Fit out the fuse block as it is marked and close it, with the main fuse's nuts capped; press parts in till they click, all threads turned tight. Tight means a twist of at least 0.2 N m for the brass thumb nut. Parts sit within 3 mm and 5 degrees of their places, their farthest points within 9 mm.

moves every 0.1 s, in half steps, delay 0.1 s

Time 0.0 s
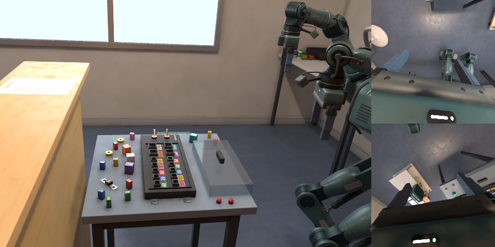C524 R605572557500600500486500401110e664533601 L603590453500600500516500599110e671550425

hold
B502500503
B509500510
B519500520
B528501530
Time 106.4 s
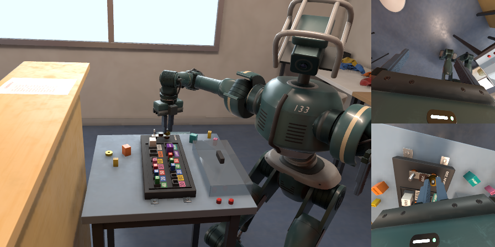C524 R491638535499600499589501545015e516604603 L603590366500600500435500576110e668550400

R500512500500572498500e502502502
R500512500500530498500
hold
hold
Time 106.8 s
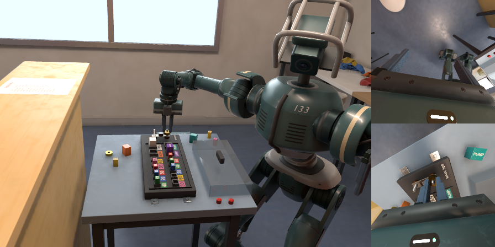C524 R491638535500600500600500495015e516603603 L603590366500600500435500576110e668550400

R500502500
R500496500500494500500
R500494500500456500500
R500494500500412500500
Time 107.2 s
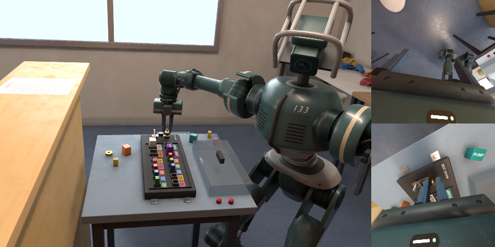C524 R491638535500600500600500500015e516603603 L603590366500600500435500576110e668550400

R500498500500390500500
R500500500500384500500e500506500
R500500500500384500500
R500500500498384500500
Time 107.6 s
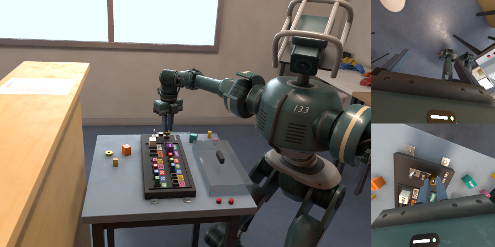C524 R491637535500600500571500571015e515603603 L603590366500600500435500576110e668550400

R500500500500386500500
R500502500500384500500
R500500500500384500500e500506500
R500500500500386500500
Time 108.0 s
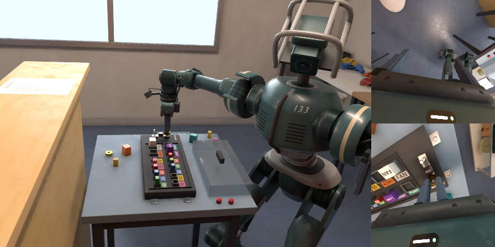C524 R491637535500600500495500600015e515603603 L603590366500600500435500576110e668550400

R500500500500386502500
R500502500500384500500
R500500500500382500500e502504502
R500500500500384500500
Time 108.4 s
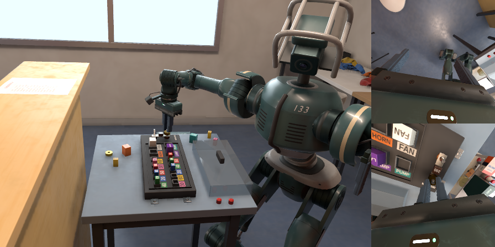C524 R491637535500600500423500564015e516603603 L603590366500600500435500576110e668550400

R500500500500386500500
R500502500500386500500e500506500
R500500500500386500500
R500500500500384500500
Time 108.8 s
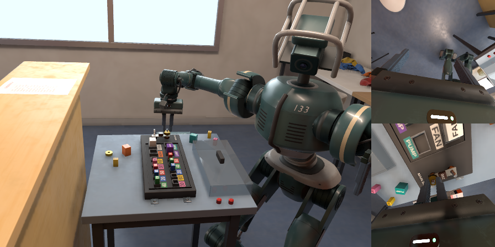C524 R491637535499600500401499486015e516603603 L603590366500600500435500576110e668550400

R500500500500384500500
R500500500500384500500e502502502
R500500500500384500500
R500500500500384500500
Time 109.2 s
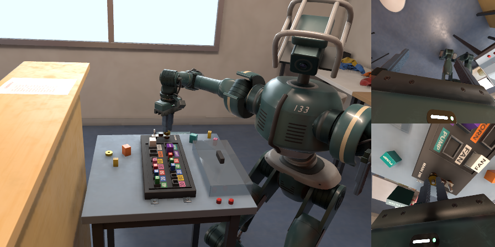C524 R491637535499600499444499417015e516604603 L603590366500600500435500576110e668550400

R500500500500384500500e500504500
R500500500500384500500
R500500500500386500500
R500500500500386500500e500502500
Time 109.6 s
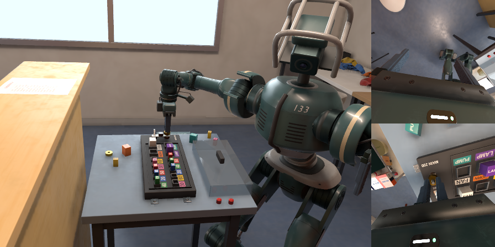C524 R491637535500600499523499403015e516604603 L603590366500600500435500576110e668550400

R500500500500384500500
R500502500500394500500
R500510500500430500500
R500516500500472502500
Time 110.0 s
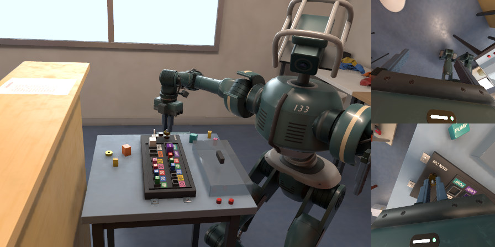C524 R491637535500600499581499442015e516604603 L603590366500600500435500576110e668550400

R500512500
R500512500
hold
hold
R500512500500548498500e502508502
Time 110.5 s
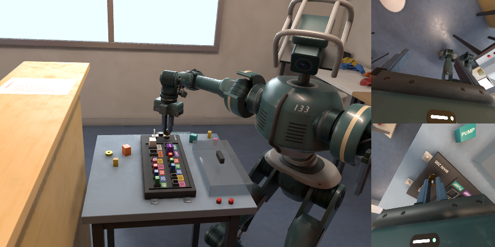C524 R491638535499600499588500452015e516604603 L603590366500600500435500576110e668550400

R500512500500594498500e502508502
R500512500500618498500e502504502
R500512500500618500500e504502504
R500512500500618500500e504504504
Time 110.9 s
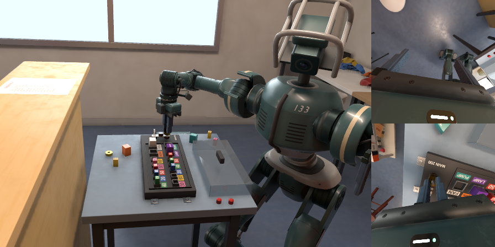C524 R491638535499600500552500415015e516604603 L603590366500600500435500576110e668550400

R500512500500618498500e502504502
R500512500500620498500e502504502
R500512500500618500500
R500512500500618500500
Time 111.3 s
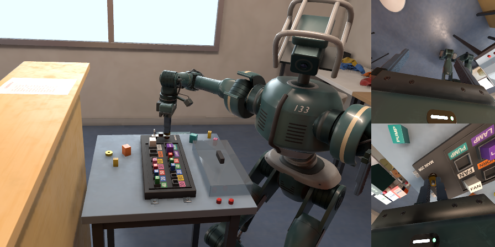C524 R491638535500600500472500404015e516604603 L603590366500600500435500576110e668550400

R500512500498618500500
R500512500498618500500e504506502
R500512500500620498500e502508502
R500512500500618498500e502506502
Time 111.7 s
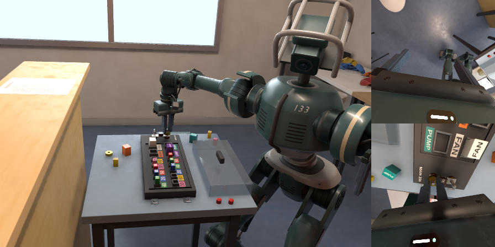C524 R491638535499600499410499456015e516604603 L603590366500600500435500576110e668550400

R500512500500618500500e502502500
R500512500500618500500
R500512500500620500500
R500512500500618500500
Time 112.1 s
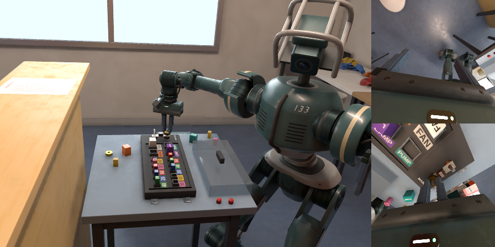C524 R491638535500600500407500538015e516604603 L603590366500600500435500576110e668550400

R500512500500618500500e504506504
R500512500500616500500e504508504
R500512500500618500500e504506504
R500512500500618498500e502502502
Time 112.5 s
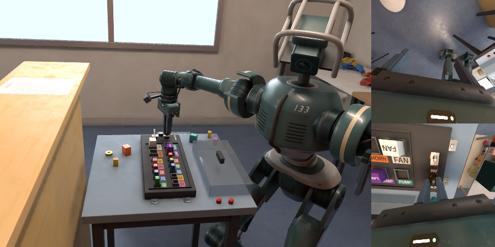C524 R491638535499600500465500594015e516604603 L603590366500600500435500576110e668550400

R500512500500618498500e502502502
R500512500500620500500e504502504
R500512500500618500500e504502504
R500512500500618500500e502500502
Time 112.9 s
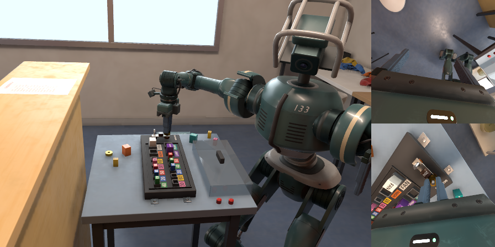C524 R491638535499600500546500589015e516604603 L603590366500600500435500576110e668550400

R500512500500620498500e502502502
R500512500498620500500e506504504
R500512500498612500500e506504504
R500512500500572500500e504502504
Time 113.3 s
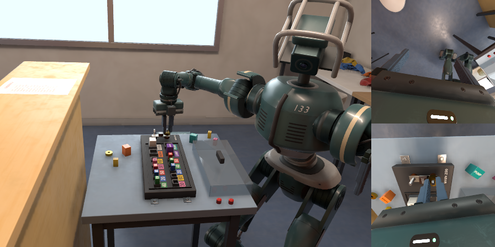C524 R491638535500600500594500535015e516604603 L603590366500600500435500576110e668550400

R500512500500530498500e500502498
hold
hold
R500504500500502500500
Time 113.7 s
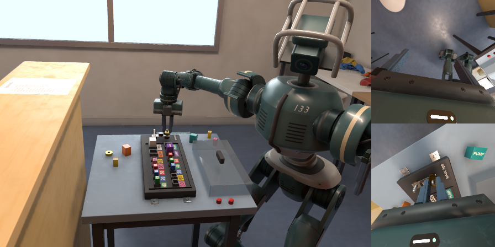C524 R491638535500600500600500494015e516604603 L603590366500600500435500576110e668550400

R500496500500494500500
R500494500500456500500
R500494500500414500500
R500498500500390500500
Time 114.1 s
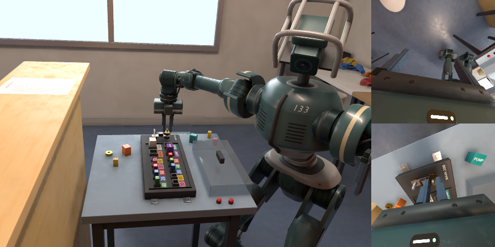C524 R491638535500600500599500515015e516604603 L603590366500600500435500576110e668550400

R500500500500384500500e500504500
R500500500500384500500
R500500500500384500500
R500502500500386500500
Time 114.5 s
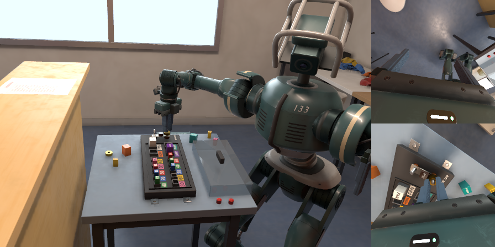C524 R491637535500600500555500583015e516604603 L603590366500600500435500576110e668550400

R500500500500386500500e500506500
R500500500500384500500
R500500500498386500500
R500502500500384500500
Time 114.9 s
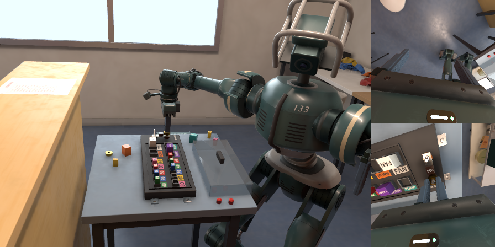C524 R491637535500600500476500597015e515604603 L603590366500600500435500576110e668550400

R500500500500384502500e502504502
R500500500500386500500
R500500500500386500500
R500500500500384500500e500504500
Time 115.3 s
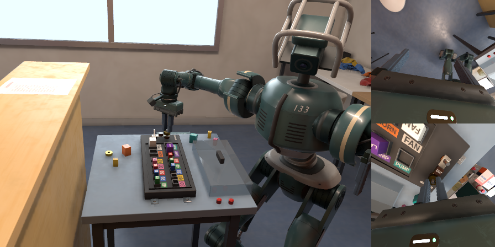C524 R491637535500600500412500548015e516604603 L603590366500600500435500576110e668550400

R500500500500384500500
R500500500500386500500
R500500500500386500500
R500500500500382500500e498504496
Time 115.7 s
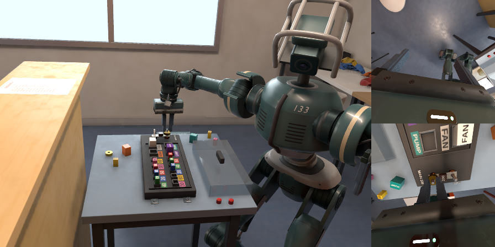C524 R491637535500600500406499467015e516604603 L603590366500600500435500576110e668550400

R500500500500384500500
R500500500500386500500
R500502500500384500500
R500500500500384500500e500502500
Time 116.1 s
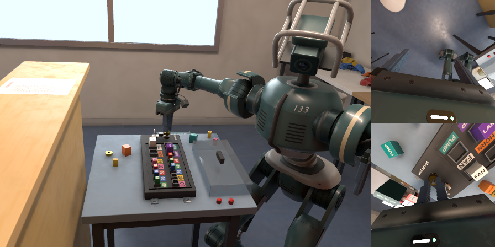C524 R491637535500600500461499408015e516604603 L603590366500600500435500576110e668550400

R500500500500384500500
R500500500500384500500
R500500500500386500500e500502500
R500500500500384500500
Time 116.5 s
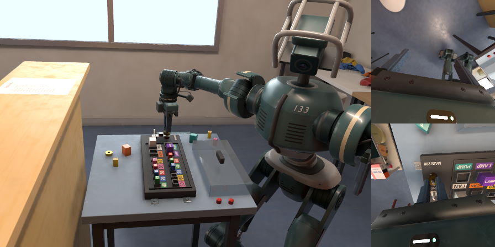C524 R491637535500600499543500410015e516604603 L603590366500600500435500576110e668550400

R500502500500392500500
R500510500500430500500
R500516500
R500514500
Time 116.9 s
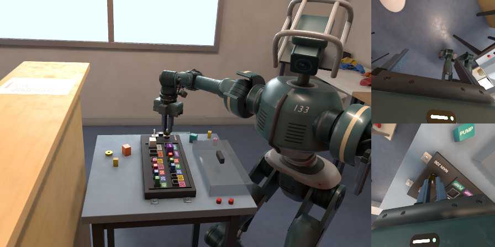C524 R491638535500600499587500451015e516604603 L603590366500600500435500576110e668550400

hold
hold
R500512500500546500500
R500512500500594500500
R500512500500616498500e500506498
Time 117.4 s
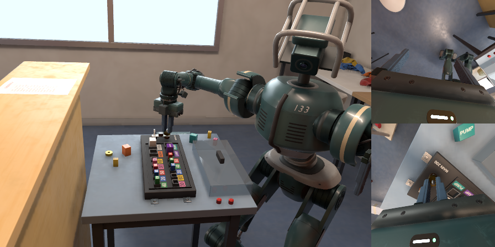C524 R491638535499600499582500442015e516604603 L603590366500600500435500576110e668550400

R500512500500618498500
R500512500500618500500
R500512500500618500500
R500512500500618500500e504504504
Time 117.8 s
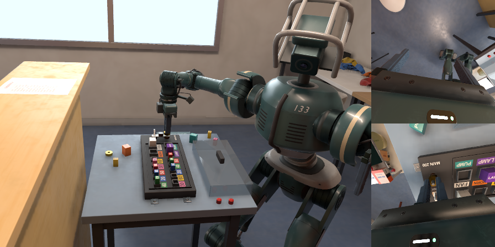C524 R491638535499600500513500401015e516604603 L603590366500600500435500576110e668550400

R500512500500618500500e500508498
R500512500500618500500
R500512500498618500500
R500512500498618500500
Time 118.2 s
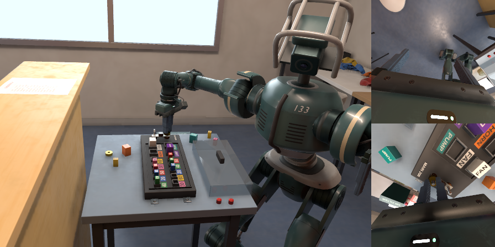C524 R491638535499600500443500418015e516604603 L603590366500600500435500576110e668550400

R500512500500618498500
R500512500500618498500e500506498
R500512500500620500500
R500512500500618500500
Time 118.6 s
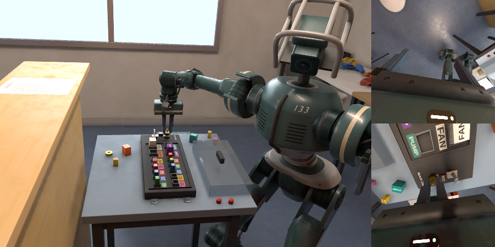C524 R491638535500600500400500497015e516603603 L603590366500600500435500576110e668550400

R500512500500618500500
R500512502500618500500
R500512502500620500500e504508502
R500512502500620500500e504508502
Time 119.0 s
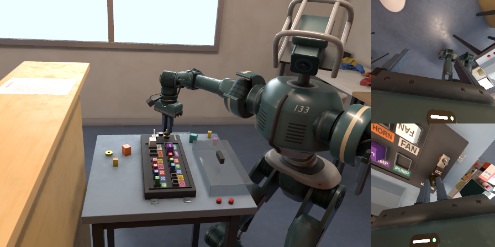C524 R491639535499600500430500572015e516603604 L603590366500600500435500576110e668550400

R500512500500618500500e502506502
R500512500500618498500e502502502
R500512500500618498500e502502502
R500512500500620500500e504502504
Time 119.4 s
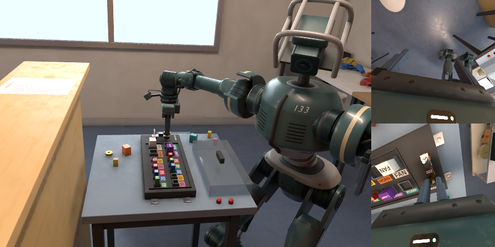C524 R491639535499600500506500600015e516604603 L603590366500600500435500576110e668550400

R500512500500618500500e504504504
R500512500500618500500
R500512500498616500500
R500512500498618500500
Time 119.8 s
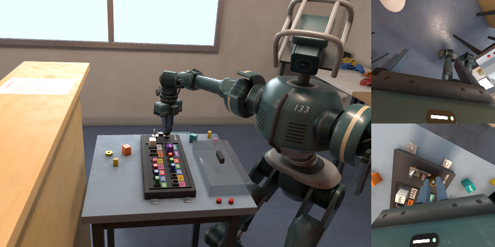C524 R491639535499600500572501570015e516603603 L603590366500600500435500576110e668550400

R500512500500610498500e502506502
R500512500500574498500e502506502
hold
hold
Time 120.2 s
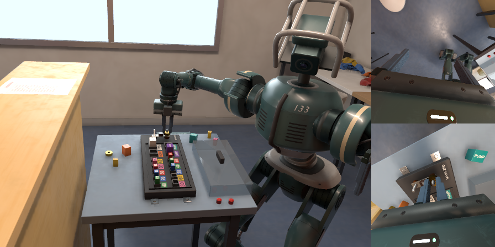C524 R491639535500600500600500499015e516604603 L603590366500600500435500576110e668550400

R500512500500502500500
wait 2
R500504500
R500496500500494500500
R500494500500456500500
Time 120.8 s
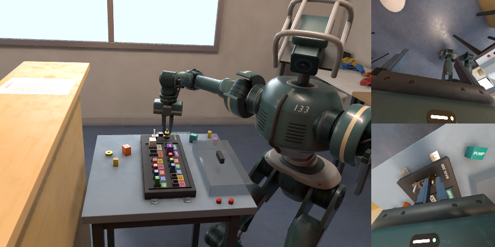C524 R491639535500600500600500494015e516603603 L603590366500600500435500576110e668550400

R500494500500412500500
R500498500500390500500e500502500
R500500500500384500500
R500502500500384500500
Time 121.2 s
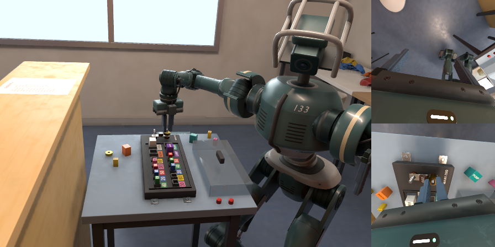C524 R491638535500600500585500553015e516603603 L603590366500600500435500576110e668550400

R500502500500386500500
R500500498500384500500e500506502
R500500500500384500500
R500500500500384500500
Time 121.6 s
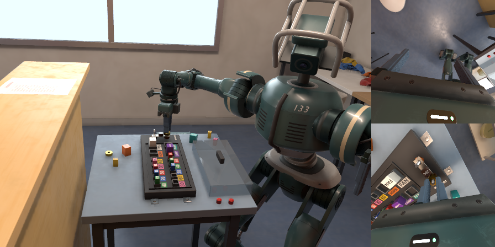C524 R491638535500600500518500598015e516603603 L603590366500600500435500576110e668550400

R500500500500386500500
R500500500498384500500e502506500
R500500500498384500500
R500500500500386500500
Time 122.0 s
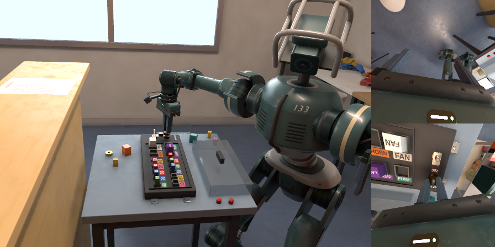C524 R491638535500600499438500579015e516603603 L603590366500600500435500576110e668550400

R500500500500386500500
R500500500500384500500e500504500
R500500500500384500500
R500500500500384502500
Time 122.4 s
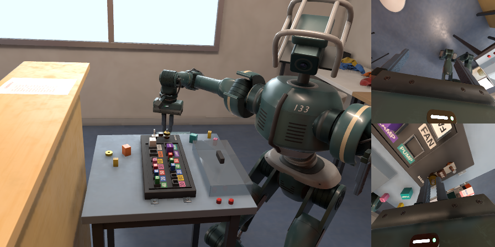C524 R491638535500600500400500508015e516603603 L603590366500600500435500576110e668550400

R500502500500384500500e500504500
R500502500500384500500
R500500500500386500500
R500500500500384500500
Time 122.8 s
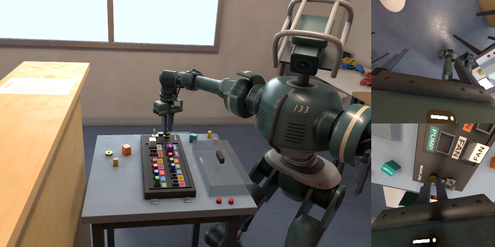C524 R491638535500600500427499432015e516604603 L603590366500600500435500576110e668550400

R500500500500384500500e498502496
R500500500500384500500
R500500500500382500500
R502500500500384500500
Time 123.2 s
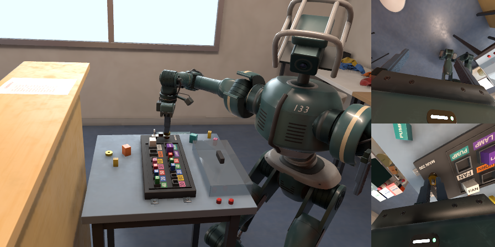C524 R491638535500600499502499400015e516604603 L603590366500600500435500576110e668550400

R500500500500386500500e500504500
R500500500500386500500
R498502500500392500500
R500510500500432500500
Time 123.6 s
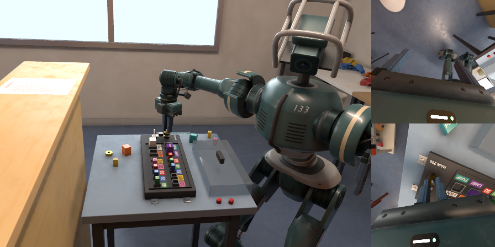C524 R491638535500600499575500434015e516604603 L603590366500600500435500576110e668550400

R500516500500472500500
R502514500
hold
hold
R502512500500548500500e502508500
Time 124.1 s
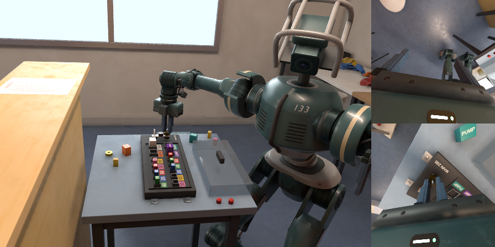C524 R491639535499600499587500452015e516604604 L603590366500600500435500576110e668550400

R500512500500594500500e502508500
R500512500500614498500e502506502
R500512500500618498500e502502502
R500512500500620498500e502502502
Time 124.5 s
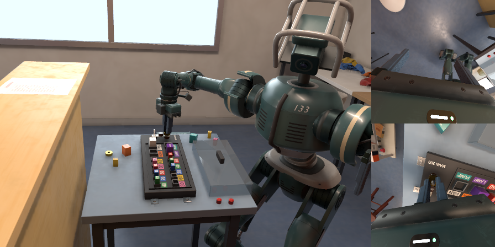C524 R491639535499600500552500415015e516604603 L603590366500600500435500576110e668550400

R500512500500614500500e504502504
R500512500500588500500e502504500
R500512500500560500500
R500512500500544500500
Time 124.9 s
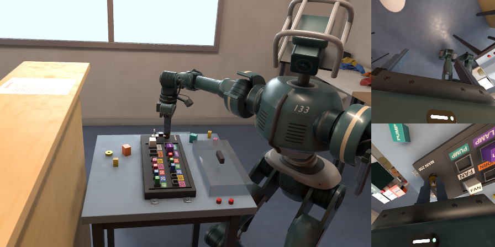C524 R491639535499600500485500401015e516604603 L603590366500600500435500576110e668550400

R500512500500542500500
R500512500498540498500
R500512500498546498500
R500512500500572500500
